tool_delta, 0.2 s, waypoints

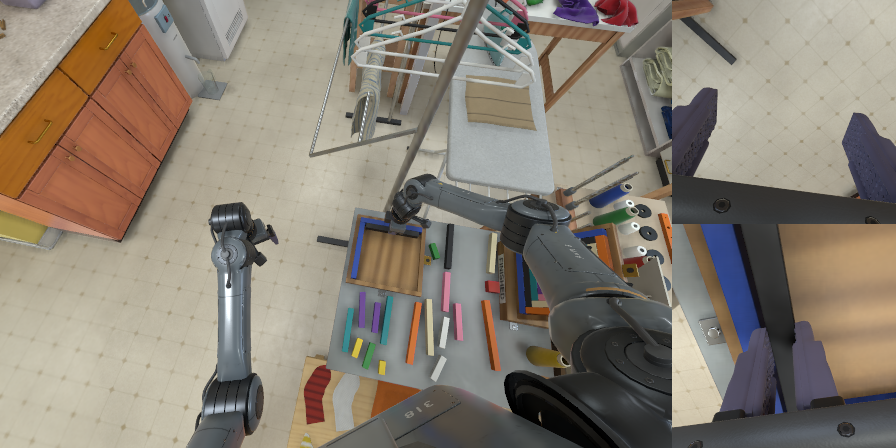R 215 924 340, 0 100 0, -19 0 -98, 18. L -230 736 216, 0 100 0, -91 0 -41, 94. Base. Camera 1864, 0 93 36, 100 0 0

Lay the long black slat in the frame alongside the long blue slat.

R495495514501500499512 L500500500 B500500500
